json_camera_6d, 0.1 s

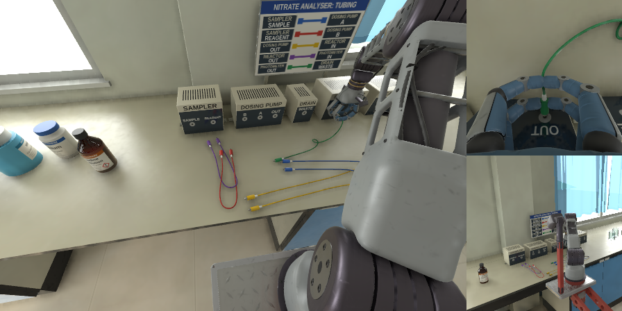R 478 -169 806, 0 67 74, -99 11 -11, 0, tips 19 -6 130, 18 5 130, -18 11 128, -18 -11 128. Base. Head -9 49. Camera 538, 0 -66 -75
{"arm": {"position": [0.478, -0.169, 0.806], "rotation": [0.156, 0.731, -0.665, -0.988, 0.112, -0.108], "gripper": 0.000, "thumb": [0.019, -0.006, 0.130], "index": [0.018, 0.005, 0.130], "middle": [-0.018, 0.011, 0.128], "ring": [-0.018, -0.011, 0.128]}, "base": [0.000, 0.000, 0.000], "head": [-0.151, 0.850]}

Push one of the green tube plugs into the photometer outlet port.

{"arm": {"position": [0.477, -0.173, 0.810], "rotation": [0.156, 0.731, -0.665, -0.988, 0.112, -0.109], "gripper": 0.000, "thumb": [0.019, 0.017, 0.109], "index": [0.018, -0.029, 0.095], "middle": [-0.018, -0.022, 0.100], "ring": [-0.018, 0.021, 0.101]}, "base": [0.000, 0.000, 0.000], "head": [-0.152, 0.850]}
